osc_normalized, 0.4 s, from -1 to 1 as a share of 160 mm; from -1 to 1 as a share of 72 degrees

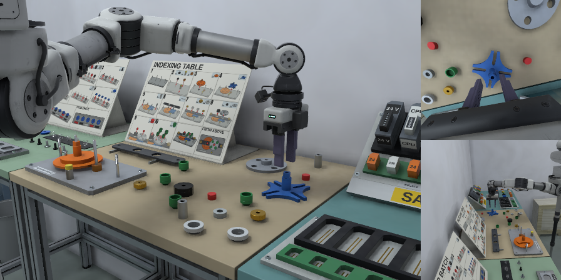R 771 -158 82, -1 0 -100, 100 -6 -1, 38. Base. Camera -24 -594 368, 75 61 -26, 63 -78 -2

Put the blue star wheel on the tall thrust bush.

[0.010, -0.025, -0.037, 0.003, -0.002, 0.004, 0.31, 0.000, 0.000, 0.000]
